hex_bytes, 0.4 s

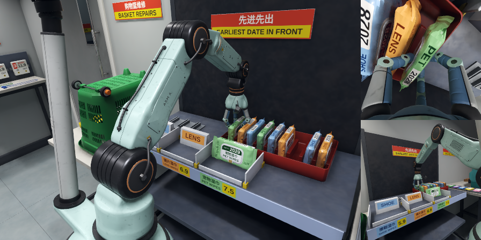R 207 484 928, 1 100 1, -78 0 63, 32, tips 0 -24 146, 21 12 146, -20 12 146. Base. Camera 556, -3 43 90, 100 8 0

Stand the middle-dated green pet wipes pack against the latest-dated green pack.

800800800800800800FA48008627DD7917BC7D486F7BD7D6800800800
